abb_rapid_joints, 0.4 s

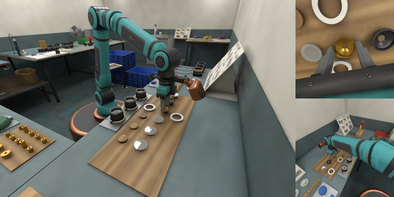R joints 39 10 101 0 69 -20, 584 -427 32, 0 0 -100, 33 94 0, 46. Camera 586 -986 391, -13 86 -49, 99 14 -2
MoveAbsJ [39.3,9.7,101.4,0.3,68.8,-20.1], vmax, fine, tool0;
g_MoveTo 46.4;

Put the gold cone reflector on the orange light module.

MoveAbsJ [39.2,5.2,103.1,0.3,71.5,-20.0], vmax, fine, tool0;
g_MoveTo 38.7;
